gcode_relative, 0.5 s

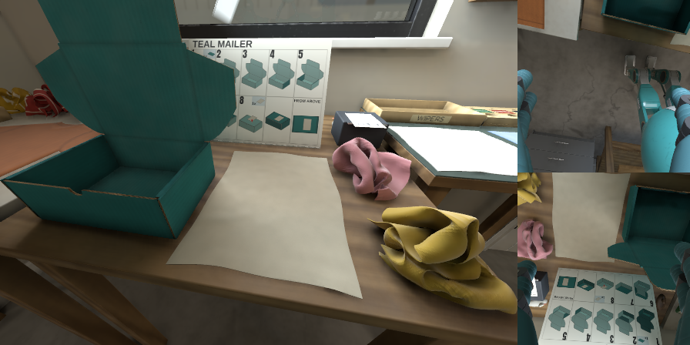R 438 33 405, 1 0 -100, 0 100 0, 126, tips 0 -75 146, 12 74 147, -12 74 147. L 324 367 391, 0 0 -100, 0 -100 0, 126, tips 0 75 145, 12 -74 147, -12 -74 147. Base. Head 0 35. Camera 193 0 245, 82 0 -57, 0 -100 0

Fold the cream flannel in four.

T1 G91 G1 X9.1 Y-16.8 Z-13.3 A0.0 B-1.4 C2.3 S107.8
T1 M100 (thumb) 0.0 12.0 0.0
T1 M100 (index) 0.0 -12.0 0.0
T1 M100 (middle) 0.0 -12.0 0.0
T2 G91 G1 X2.2 Y-25.8 Z-24.4 A0.0 B0.0 C6.5 S107.6
T2 M100 (thumb) 0.0 -12.0 0.0
T2 M100 (index) 0.0 12.0 0.0
T2 M100 (middle) 0.0 12.0 0.0
